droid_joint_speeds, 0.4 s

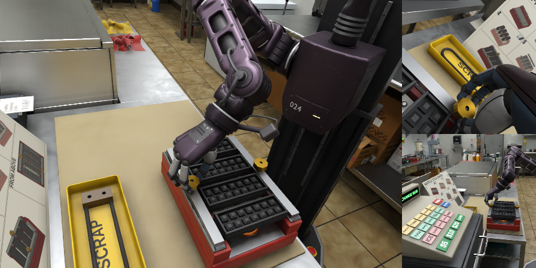R joints 127 16 -126 104 81 -64 102, 529 -20 113, 0 0 -100, 97 -25 0, 17, tips 8 25 103, 25 53 104, 4 56 104, -8 34 52, -18 33 48. Torso joints 536. Base. Camera 797 207 484, -62 -51 -60, -70 71 11

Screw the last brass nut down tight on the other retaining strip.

[-0.01, -0.11, 0.00, -0.10, 0.12, -0.19, 0.26, 0.95, -0.005, -0.062, 0.057, 0.005, 0.030, 0.020, 0.003, 0.035, 0.027, 0.000, 0.001, -0.006, 0.000, 0.000, -0.007, 0.000, 0.000, 0.000, 0.000]
